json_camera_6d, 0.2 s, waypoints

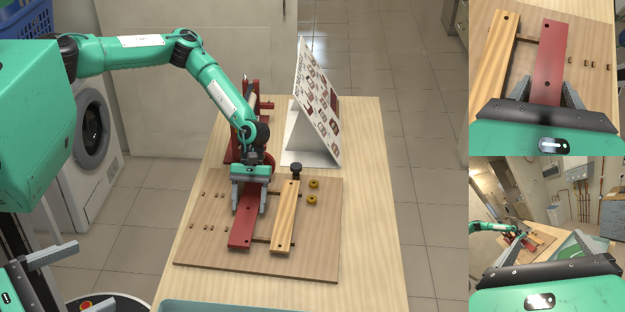R -207 170 699, 79 -27 55, 60 54 -60, 110. L 39 144 1389, -7 100 3, -98 -8 20, 68. Base. Camera 984, -7 -80 -60
{"right": {"position": [-0.207, 0.170, 0.699], "rotation": [0.133, -0.799, -0.586, 0.598, 0.536, -0.596], "gripper": 0.110}, "left": {"position": [0.039, 0.144, 1.389], "rotation": [-0.200, 0.015, -0.980, -0.977, -0.075, 0.198], "gripper": 0.068}, "base": [0.000, 0.000, 0.000]}

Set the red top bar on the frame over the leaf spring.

{"right": {"position": [-0.207, 0.170, 0.699], "rotation": [0.132, -0.800, -0.585, 0.599, 0.535, -0.596], "gripper": 0.110}, "left": {"position": [0.039, 0.147, 1.390], "rotation": [-0.200, 0.016, -0.980, -0.977, -0.074, 0.198], "gripper": 0.068}, "base": [0.000, 0.000, 0.000]}
